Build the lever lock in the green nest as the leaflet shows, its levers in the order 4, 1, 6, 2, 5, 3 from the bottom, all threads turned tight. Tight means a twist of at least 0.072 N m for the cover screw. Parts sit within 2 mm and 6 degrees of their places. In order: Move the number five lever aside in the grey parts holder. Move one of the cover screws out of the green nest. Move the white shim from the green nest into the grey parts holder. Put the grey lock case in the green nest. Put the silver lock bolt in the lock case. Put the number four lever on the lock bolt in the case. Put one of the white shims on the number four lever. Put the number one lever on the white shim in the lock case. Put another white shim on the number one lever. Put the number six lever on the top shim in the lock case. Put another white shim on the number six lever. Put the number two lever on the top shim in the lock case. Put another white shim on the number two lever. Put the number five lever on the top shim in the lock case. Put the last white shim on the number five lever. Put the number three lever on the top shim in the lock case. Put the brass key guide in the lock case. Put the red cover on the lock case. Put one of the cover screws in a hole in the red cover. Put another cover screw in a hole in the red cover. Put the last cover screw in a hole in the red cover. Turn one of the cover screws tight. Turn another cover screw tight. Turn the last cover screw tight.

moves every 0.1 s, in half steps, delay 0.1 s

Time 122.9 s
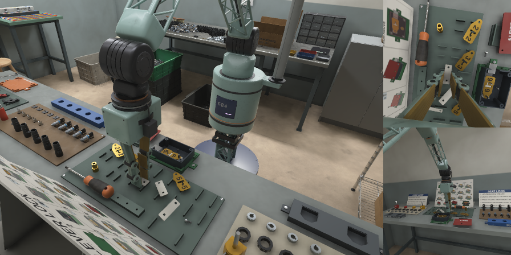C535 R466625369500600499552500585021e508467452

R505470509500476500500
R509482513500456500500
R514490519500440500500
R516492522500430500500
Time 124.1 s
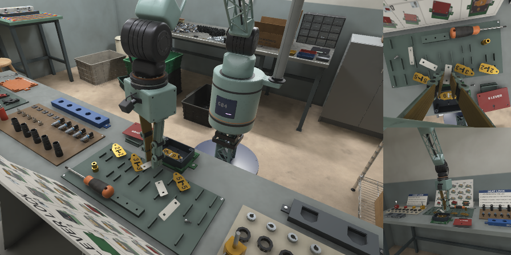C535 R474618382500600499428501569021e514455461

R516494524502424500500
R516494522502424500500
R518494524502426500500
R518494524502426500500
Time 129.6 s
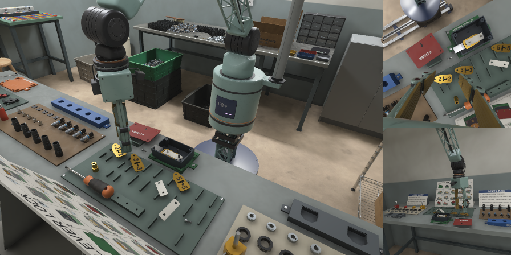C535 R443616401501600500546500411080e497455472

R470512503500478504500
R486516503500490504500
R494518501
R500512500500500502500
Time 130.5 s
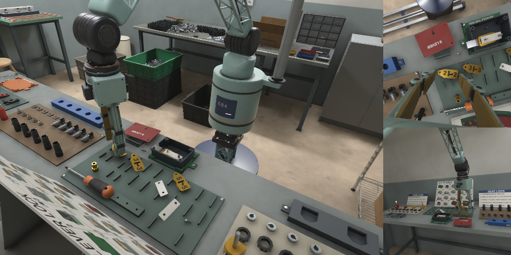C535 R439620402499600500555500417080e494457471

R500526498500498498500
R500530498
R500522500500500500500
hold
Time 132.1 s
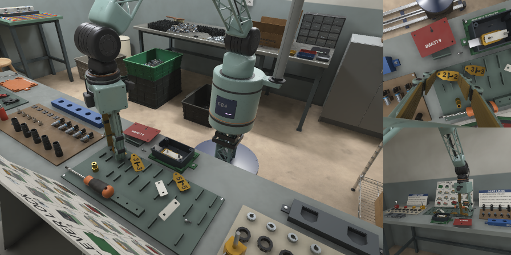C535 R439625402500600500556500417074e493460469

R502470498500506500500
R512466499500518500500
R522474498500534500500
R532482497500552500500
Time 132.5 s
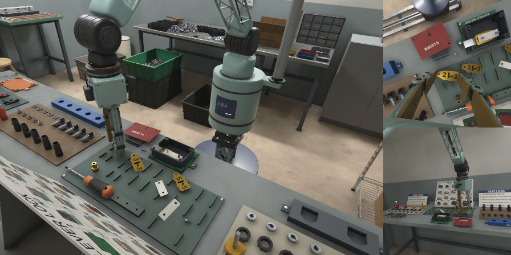C535 R441620402500600500547500412074e495457471

R541490496500566500500
R545498496502572498500
R547496496500572498500
R545494496500570498500
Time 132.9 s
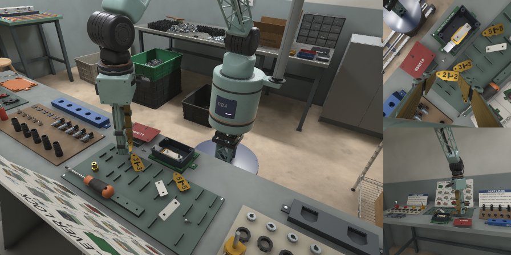C535 R451618401499600500493500400074e501453471

R545494496500572498500
R545496496500572498500
R545496496500572498500
R545494496500572498500
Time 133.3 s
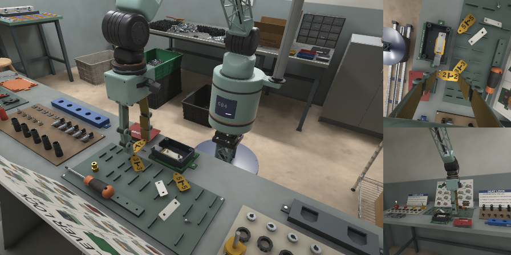C535 R459617400500600500448500415074e506451471

R545494494500572498500
R545496496500572498500
R547496496500572500500
R545494496500572500500
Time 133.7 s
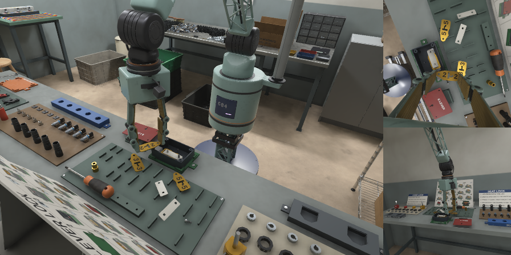C535 R470616399499600500408499461074e513448471

R545494496500572498500
R545496496500572498500
R545496496500572498500
R543496496500568498500
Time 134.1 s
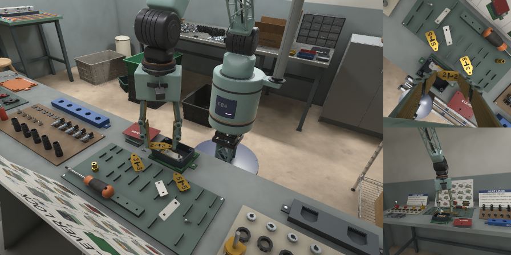C535 R480615398499600500401499514074e518445471

R540496498500564498500
R530498497500550498500
R522504498500534498500
R510512499500518498500
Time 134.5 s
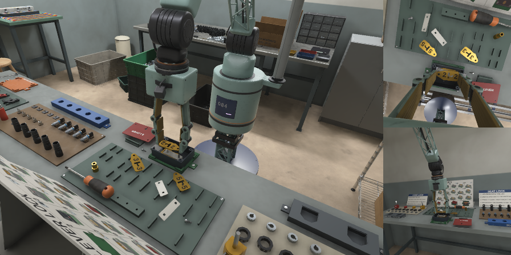C535 R487615398500600500413500550074e522444471

R504516500
hold
R500504500500502500500
hold
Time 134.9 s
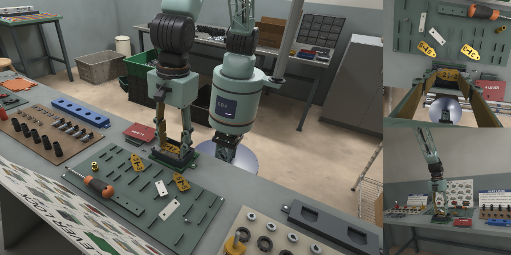C535 R487617398500600500415500553074e522445470

hold
R500506500
R500510498
R500514498
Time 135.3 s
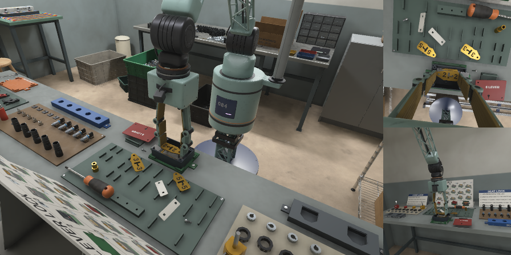C535 R487618398500600500415500553074e522446470

R498512500
R498512500500500500500
R500510500
R500510500
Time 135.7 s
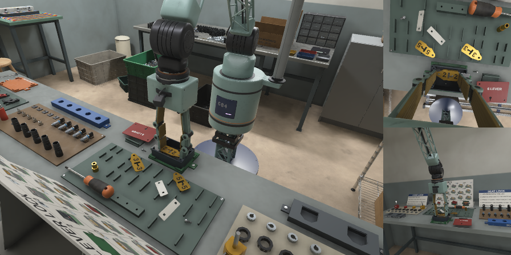C535 R487620398500600501415500553074e521447468

R500508500
hold
hold
R500502500502500500510
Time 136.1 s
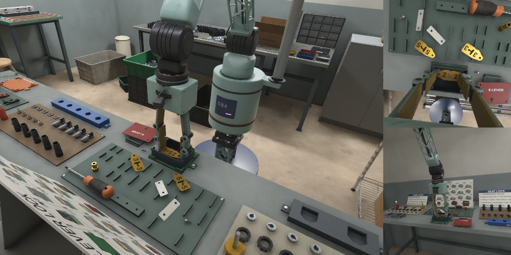C535 R487622398501600500415500553074e520448467

R500502500502500500504
hold
hold
hold
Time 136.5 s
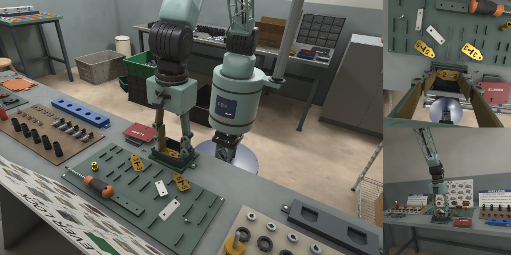C535 R487622398501600501415500553078e520448467

hold
hold
R502500498
R502496498
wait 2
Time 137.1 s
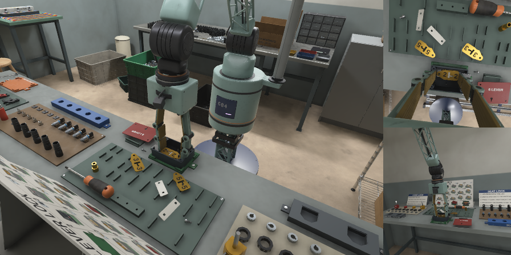C535 R487621397501600501415500553078e520448467

hold
hold
hold
R500484498500498500500
R499472492500494500460
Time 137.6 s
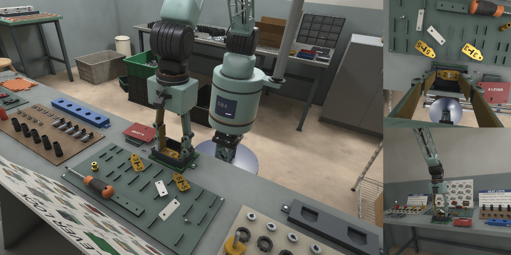C535 R487621397501600501415500553078e520448467

R493470471500476498460
R487482447503456494460
R483494428503442492460
R482498418501432490473
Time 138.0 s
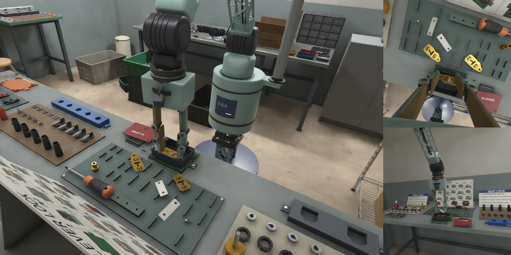C535 R485615387503600503404502526039e519451464

R480500416497428490500
R480500416495428489500
R483500428495438491500
R488504441495452491500
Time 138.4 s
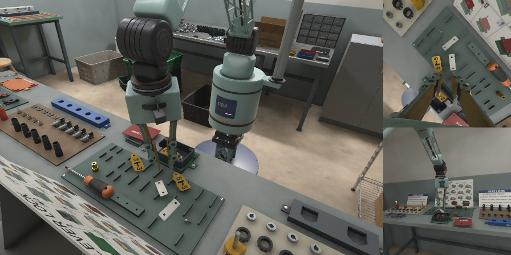C535 R481615370509599506403510476027e515463453

R491510463494470495500
R494518479494484497500
R499522492
R500522498
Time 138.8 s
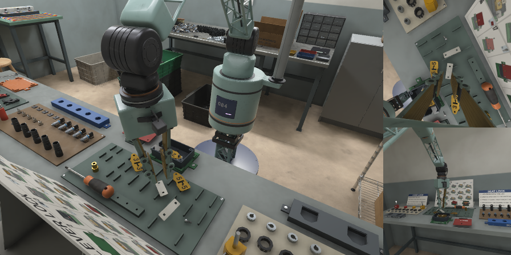C535 R480618365511599505409513461027e512468449

R500514500498500500500
hold
hold
hold
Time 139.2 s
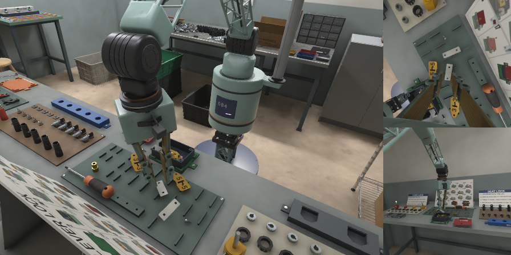C535 R480619365512599505409512461027e512469449

hold
R500510500
R498520500
R498524500
R498518500
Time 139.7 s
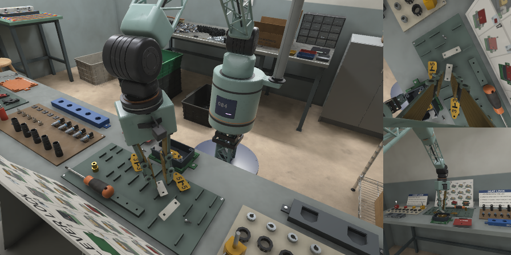C535 R480622365512599505409512461027e511470447

R500514500500500500500
R500514500
R500510500
hold
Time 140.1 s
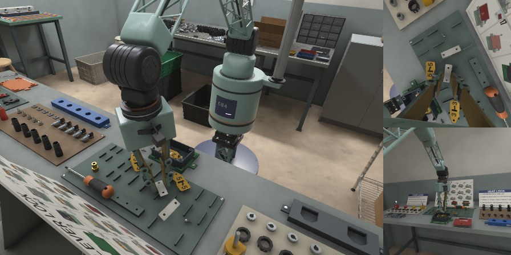C535 R480625365512599505409513461027e511471447

R500502500500500500490
hold
hold
hold
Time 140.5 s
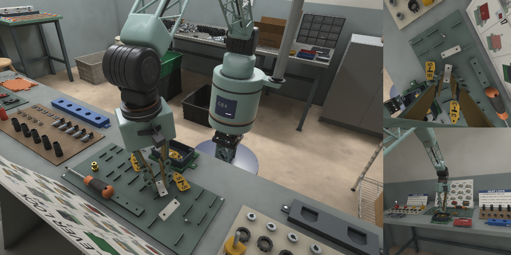C535 R480625365512599505409513461021e511471446

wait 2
R500486502
R500470502500502500500
R501460506502512500500
R503466508502524500500
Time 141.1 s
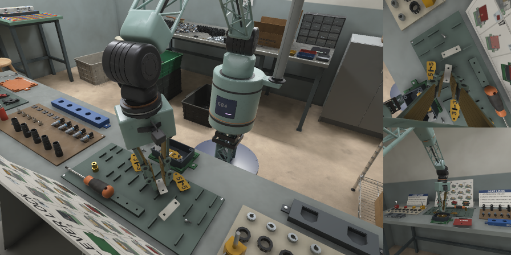C535 R480622365512599505409513462021e511470448

R506478519504546500500
R509490529506566499500
R509496533506574499500
R509494533506576499500
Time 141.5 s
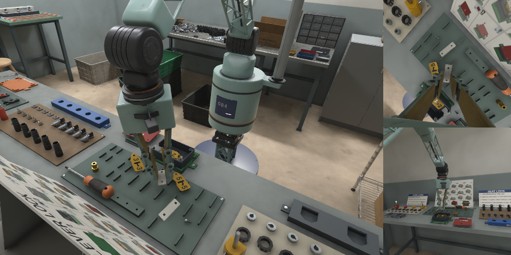C535 R481617369512599503401513494021e512464452

R509494531506576499500
R511494531508576499500
R511494533508576497500
R509496533508576497500
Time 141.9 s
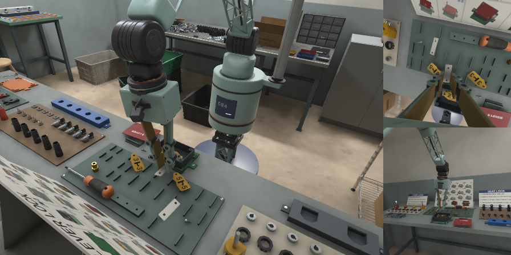C535 R483616376514599499414512549021e513458458

R507494533508576497500
R509496531508576497500
R509496531509576495500
R511494533509576495500
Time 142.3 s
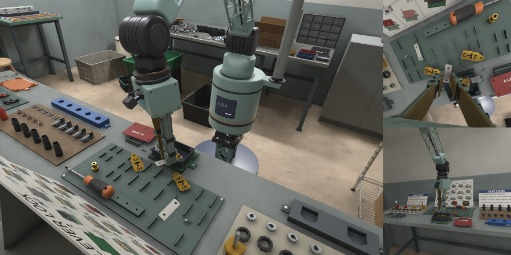C535 R485615384515599496462510592021e514452465

R511494533509576495500
R509494533509576495500
R507496531509572495500
R507498527507566495500
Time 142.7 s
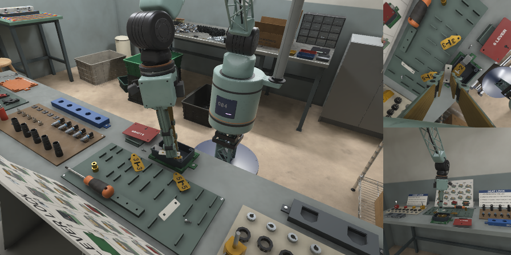C535 R487614391515599492519505598021e515447471

R506498523506552497500
R504504517504536496500
R503512506502518498500
R500516502502506498500
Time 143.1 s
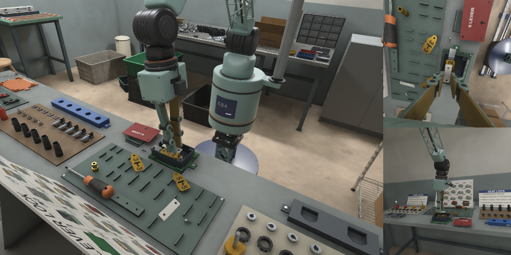C535 R488614395515598490551501586021e516445473

R500512500
hold
hold
hold
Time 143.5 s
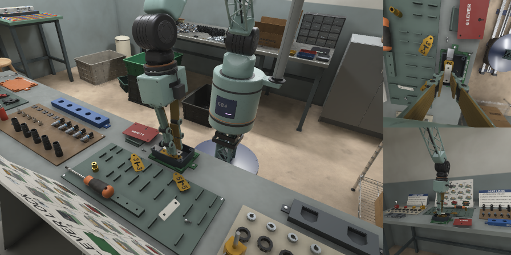C535 R488616395515598491552500585021e515446472

R500506500
R500512500500500502500
R500514500
R502512500
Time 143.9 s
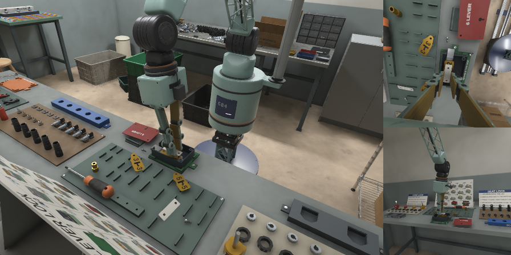C535 R488618395515599491552500585021e515447471

R500510500
R500510500
hold
hold
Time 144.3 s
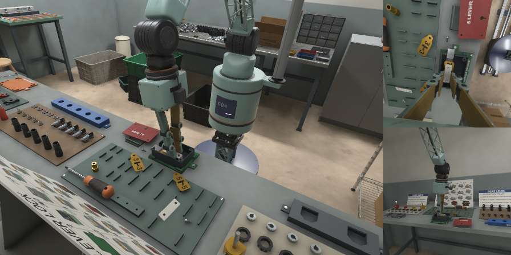C535 R488620395514599491552500585021e514448471

hold
hold
R500500500502500500510
R500500500502500500503
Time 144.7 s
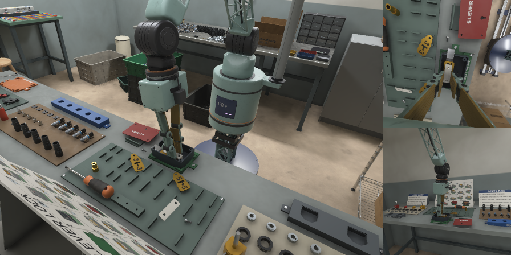C535 R488620395514599491552500585021e514448470

hold
hold
hold
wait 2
R500482500
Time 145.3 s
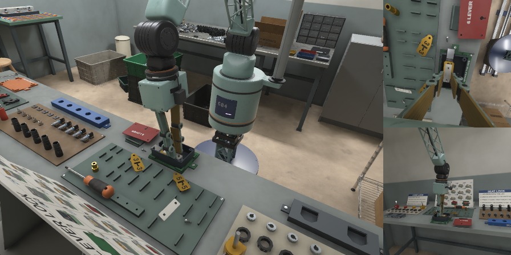C535 R488620395514599492552500585025e514448470

R500466500498496500540
R500458498498484502540
R501468492498468504540
R503484486495444506540
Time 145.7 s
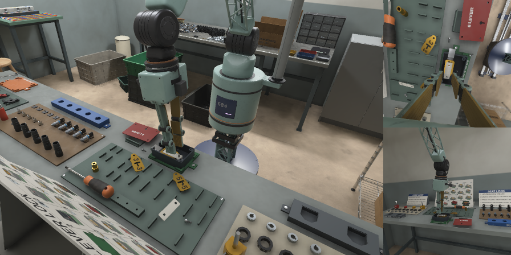C535 R489613394514599492541502591046e517445473

R504494482491424507534
R504502480491414507500
R504500480491412509500
R504502480491414509500
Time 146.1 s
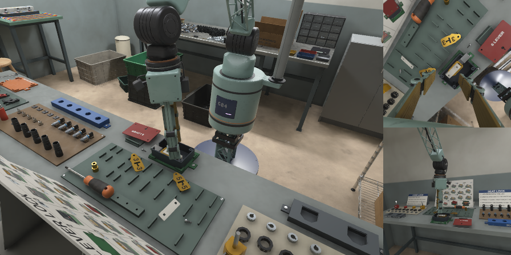C535 R489612390512599494481509598080e518446471

R504502482491414507500
R502502482491414507500
R502500480491414507500
R504498480491414507500
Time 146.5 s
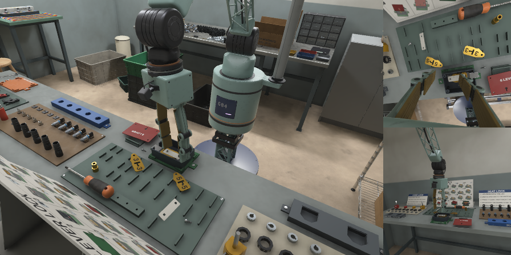C535 R490612387511599495431511571080e519447469

R504500480493414507500
R504500482493414507500
R504502480493414507500
R504502482493414505500
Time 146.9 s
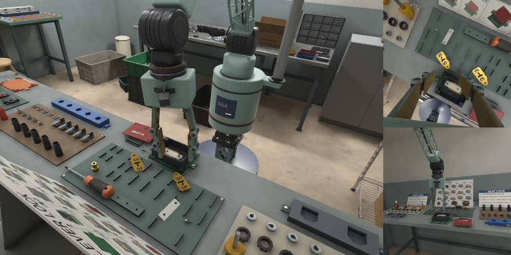C535 R491612382508600496401509506080e521449465

R504500480495414506500
R504500480495414506500
R504500480495412506500
R502500482495414506500
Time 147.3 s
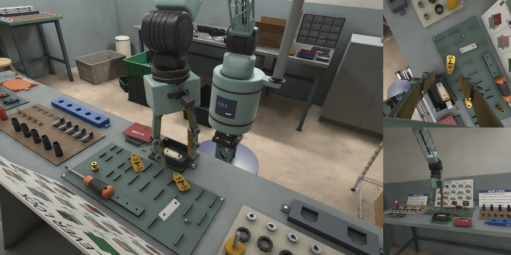C535 R492612379507600498413505450080e522451463

R502500480495414506500
R504502480495414506500
R504502482497414506500
R504500482498414504500
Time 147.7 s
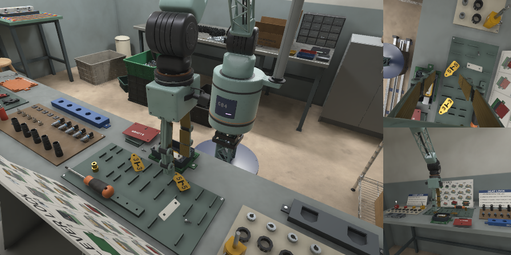C535 R492612374504600499462500408080e523453460

R504500480498414504500
R502500482500418504500
R504502482500426504500
R501508486500444504500
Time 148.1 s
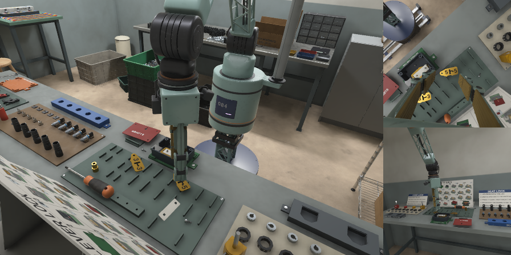C535 R493613370501600500530500405080e525455456

R503514494500464502500
R502520496500482500500
R500524498498492500500
R500524500
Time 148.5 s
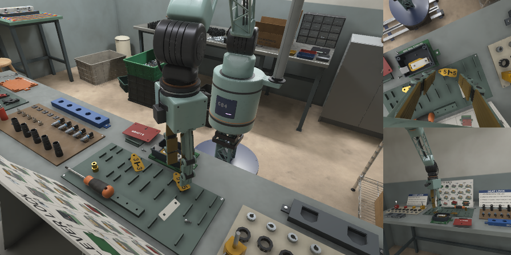C535 R493617369500600500547500412080e525457454

R500520500
R500514500500500500500
hold
hold
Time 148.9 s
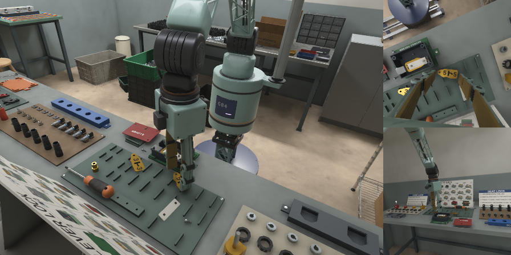C535 R493620369500600500548500412080e525458453

hold
hold
R500512500
R500524500
R500528498
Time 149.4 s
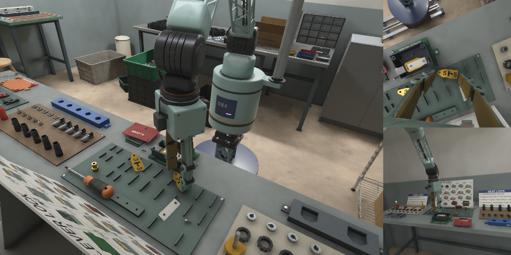C535 R493622369500600500547500412080e524460452

R500522500
R500512500
hold
hold
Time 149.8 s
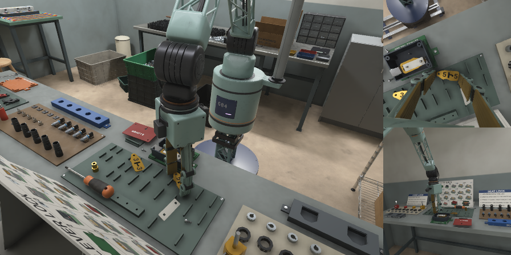C535 R493625369500600500547500412080e524461450

R500498500500500500490
R500500500
hold
hold
